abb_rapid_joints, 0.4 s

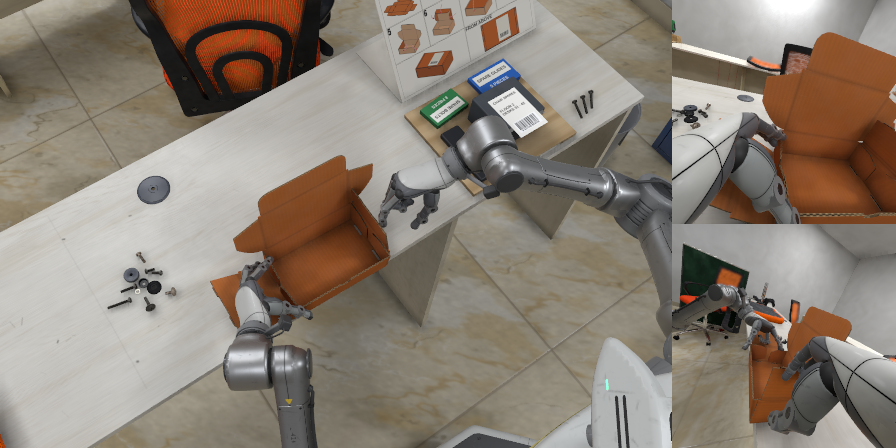R joints 48 45 -34 115 86 -61 4, 597 -49 130, -12 38 -92, 45 84 29, 31, tips 13 18 134, 16 83 136, 7 47 80, -11 43 72. L joints 15 22 -3 124 39 -75 56, 623 197 64, 17 -74 -64, -98 -21 -2, 104, tips 7 21 128, 29 -112 135, 7 -113 135, -11 -43 71. Torso joints 574. Base. Camera 120 372 1302, 41 -24 -88, -52 -86 -1
T_ROB_R: MoveAbsJ [47.9,45.3,-33.9,114.6,86.4,-60.7,4.0], vmax, fine, tool0;
T_ROB_R: g_MoveTo 31.1;
T_ROB_R: Set_thumb [13.2,18.1,134.3];
T_ROB_R: Set_index [16.4,83.4,135.6];
T_ROB_R: Set_middle [6.9,47.3,80.0];
T_ROB_R: Set_ring [-10.8,43.4,71.7];
T_ROB_L: MoveAbsJ [15.3,21.5,-2.6,124.3,38.9,-74.8,56.1], vmax, fine, tool0;
T_ROB_L: g_MoveTo 103.7;
T_ROB_L: Set_thumb [7.4,21.2,128.3];
T_ROB_L: Set_index [28.8,-112.1,135.0];
T_ROB_L: Set_middle [7.1,-112.7,135.0];
T_ROB_L: Set_ring [-10.8,-43.5,71.4];
Set_torso [574.2];
Set_base [0.0,0.0,0.0];

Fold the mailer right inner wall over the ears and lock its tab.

T_ROB_R: MoveAbsJ [48.5,43.5,-34.0,111.8,89.8,-61.0,-3.9], vmax, fine, tool0;
T_ROB_R: g_MoveTo 31.3;
T_ROB_R: Set_thumb [13.0,18.0,134.3];
T_ROB_R: Set_index [16.6,83.2,135.6];
T_ROB_R: Set_middle [7.0,47.2,79.5];
T_ROB_R: Set_ring [-10.8,43.3,71.7];
T_ROB_L: MoveAbsJ [15.3,21.5,-2.6,124.1,38.9,-74.9,56.2], vmax, fine, tool0;
T_ROB_L: Set_thumb [7.3,20.0,128.8];
T_ROB_L: Set_index [27.6,-111.2,135.2];
T_ROB_L: Set_ring [-10.8,-43.4,71.4];
Set_base [0.0,-0.1,0.0];
